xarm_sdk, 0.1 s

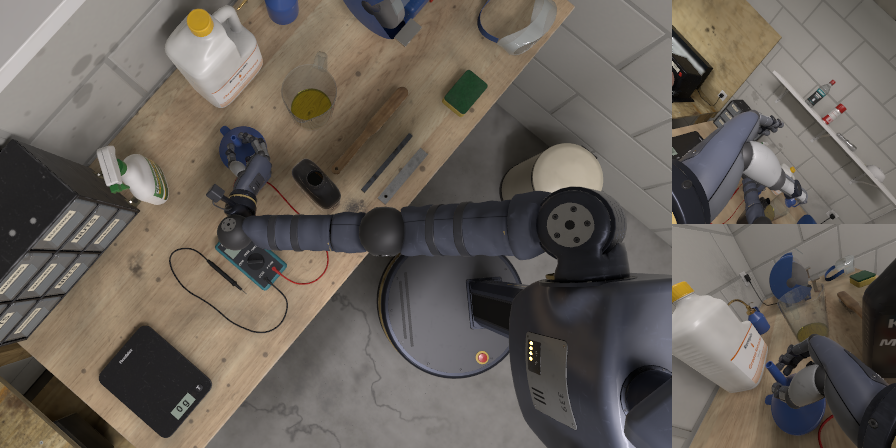R 621 -480 90, 42 -75 -50, -87 -49 0, 18, tips 15 29 124, 24 62 125, 6 63 125, -10 40 67, -22 39 60. L 359 53 690, 6 -99 -8, -100 -6 -7, 96, tips 15 12 123, 21 -106 124, 4 -106 125, -13 -107 122, -28 -104 102. Camera 436 -205 1198, -2 -7 -100, -100 8 1
right.set_servo_cartesian([621.4, -479.6, 90.1, -179.9, -59.9, -60.7])
right.set_gripper_position(157)
right.move_thumb(15.3, 29.5, 124.1)
right.move_index(23.8, 61.8, 125.3)
right.move_middle(6.2, 62.6, 125.4)
right.move_ring(-10.1, 40.1, 66.5)
right.move_little(-21.6, 39.2, 59.5)
left.set_servo_cartesian([359.2, 52.7, 689.5, -138.7, -83.8, -127.8])
left.set_gripper_position(850)
left.move_thumb(15.0, 12.0, 123.1)
left.move_index(21.1, -105.6, 124.2)
left.move_middle(4.0, -106.2, 125.3)
left.move_ring(-12.6, -106.9, 121.5)
left.move_little(-28.1, -104.4, 102.2)

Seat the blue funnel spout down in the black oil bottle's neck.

right.set_servo_cartesian([621.5, -479.5, 90.2, -179.9, -59.9, -60.7])
right.set_gripper_position(92)
right.move_thumb(15.3, 32.3, 124.1)
right.move_index(23.8, 56.8, 125.3)
right.move_middle(6.2, 57.6, 125.4)
right.move_ring(-10.2, 40.9, 66.2)
right.move_little(-21.4, 39.2, 59.2)
left.set_servo_cartesian([359.0, 52.6, 689.6, -138.7, -83.8, -127.9])
